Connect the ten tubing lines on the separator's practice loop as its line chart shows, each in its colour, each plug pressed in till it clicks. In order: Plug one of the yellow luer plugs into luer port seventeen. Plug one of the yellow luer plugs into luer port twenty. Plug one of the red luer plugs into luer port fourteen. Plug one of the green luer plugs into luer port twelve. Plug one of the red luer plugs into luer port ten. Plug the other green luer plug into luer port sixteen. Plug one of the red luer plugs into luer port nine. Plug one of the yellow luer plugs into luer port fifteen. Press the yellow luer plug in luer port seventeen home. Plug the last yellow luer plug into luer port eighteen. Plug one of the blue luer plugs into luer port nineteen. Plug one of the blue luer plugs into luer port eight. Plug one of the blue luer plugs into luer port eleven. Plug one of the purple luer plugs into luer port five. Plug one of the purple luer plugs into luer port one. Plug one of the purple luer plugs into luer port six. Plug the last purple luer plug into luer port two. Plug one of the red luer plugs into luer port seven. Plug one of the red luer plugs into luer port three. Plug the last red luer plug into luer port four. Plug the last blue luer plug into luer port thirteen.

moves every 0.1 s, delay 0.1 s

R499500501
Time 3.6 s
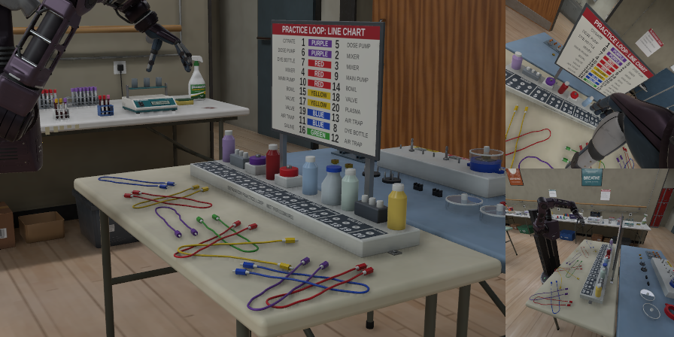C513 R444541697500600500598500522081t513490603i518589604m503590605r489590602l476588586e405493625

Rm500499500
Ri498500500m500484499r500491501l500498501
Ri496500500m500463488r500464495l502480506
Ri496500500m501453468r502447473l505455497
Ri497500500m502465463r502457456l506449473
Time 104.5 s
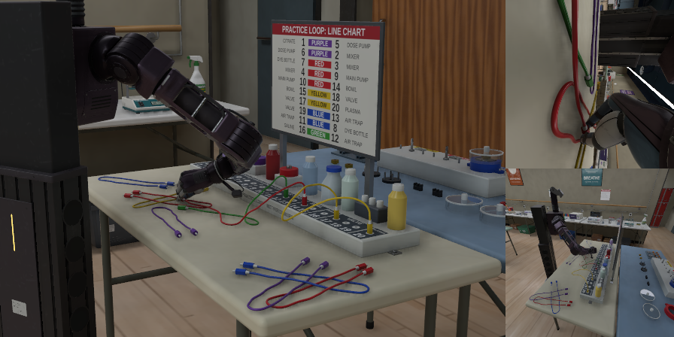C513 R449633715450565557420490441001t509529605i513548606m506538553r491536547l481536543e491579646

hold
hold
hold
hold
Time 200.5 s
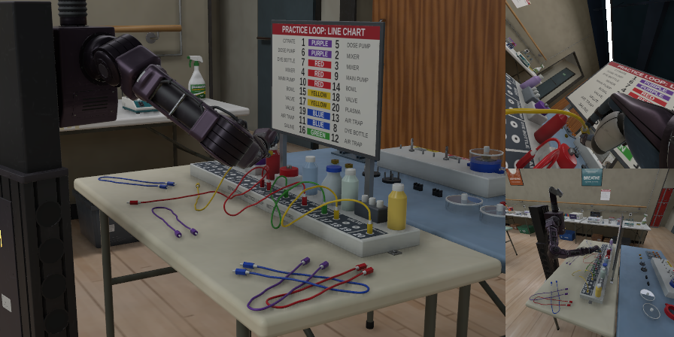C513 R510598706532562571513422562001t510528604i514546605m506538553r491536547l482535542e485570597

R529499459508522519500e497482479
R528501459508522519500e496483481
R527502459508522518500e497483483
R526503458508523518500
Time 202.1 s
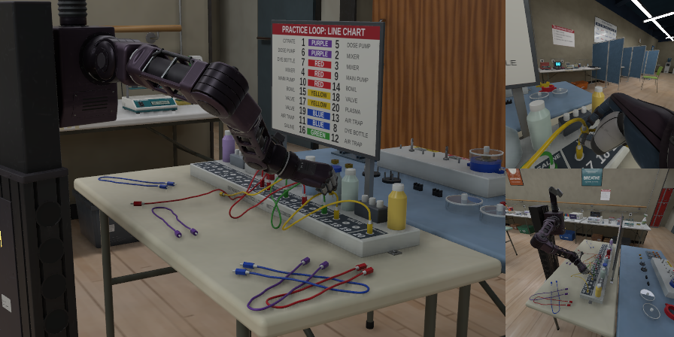C513 R545607637547572551584482449002t511528604i515546605m506538553r491536547l482535542e483541578

R512521484503512508500
R508516492502506504500t504518494i503483492
R504509498t504512497i502489496
R501503500500501500500t503510498i501491497
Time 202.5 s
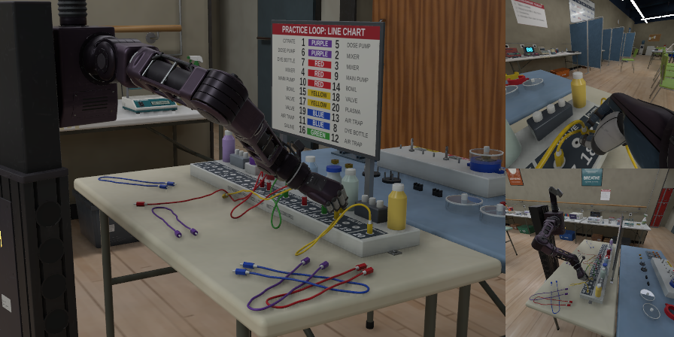C513 R550615630547575547575495434002t510527604i514545605m506538553r491536547l482535542e483546579

hold
Rt504512497
hold
hold
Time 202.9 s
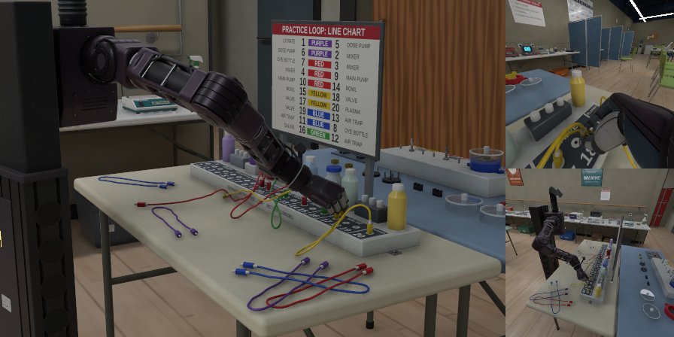C513 R551616630547575546574495433003t509526605i514545605m506538553r491536547l482535542e483547579

hold
hold
hold
hold
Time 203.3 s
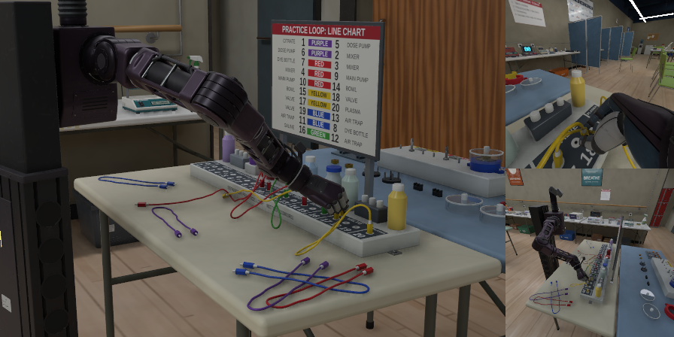C513 R551616630547575546574495433003t510526605i514545605m506538553r491536547l482535542e483547579

hold
hold
hold
hold
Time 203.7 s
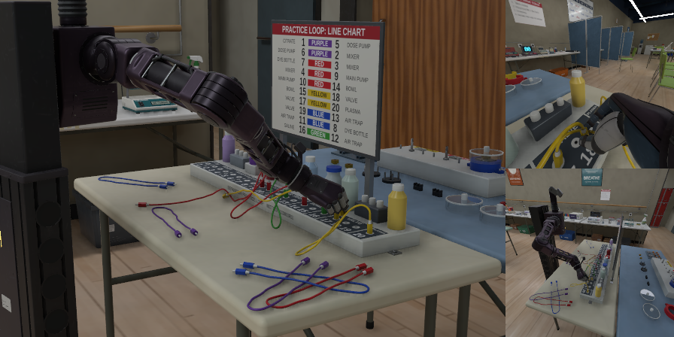C513 R551616630547575546574495433003t510526605i514545605m506538553r491536547l482535542e483547579

hold
hold
hold
hold
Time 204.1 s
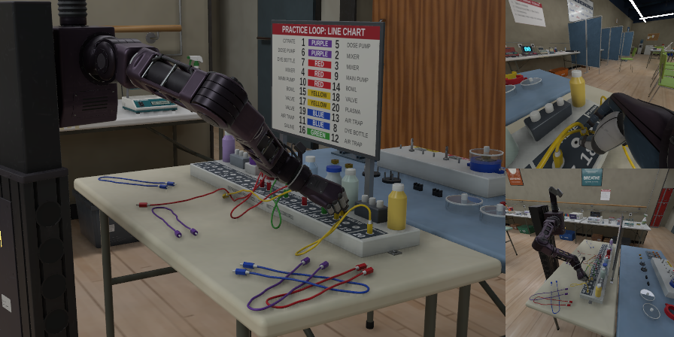C513 R551616630547575546574495433003t510526605i514545605m506538553r491536547l482535542e483547579

R502501502502500501500t504515496i502489496
R504502504504500502500
R506504507508500503500i502488495
R507505507510500504500t504515496
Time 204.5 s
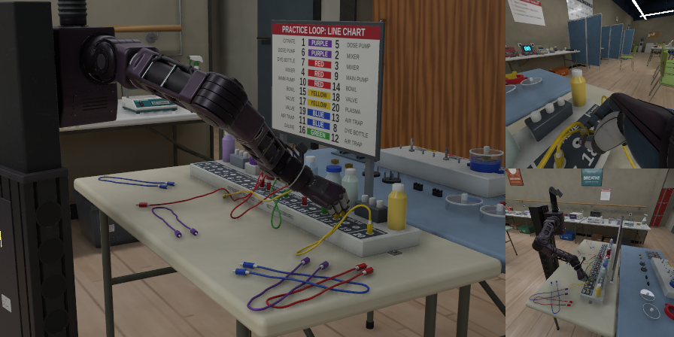C513 R551617630546575548574498433003t510526605i514545605m506538553r491536547l482535542e483547579

R506505506509500503500
R504505504506500502500
hold
hold
